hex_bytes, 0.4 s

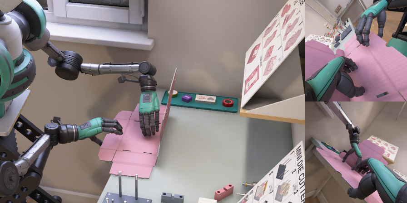R -134 885 1338, 68 69 24, 65 -72 23, 60, tips 15 9 124, 21 84 126, 4 85 125, -12 85 122, -28 87 110. L -4 886 1403, 13 99 -2, 9 1 100, 60, tips 15 -9 125, 21 -83 125, 4 -85 125, -13 -85 122, -27 -84 111. Base. Camera 1704, 1 48 88, 100 -2 0

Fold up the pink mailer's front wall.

7C893F7027CC6D292D7BE8008008008008008008008008008008008008008008008017FB80280C80F8015FC8008008007FF7F0808800800800800800800800800800800800800
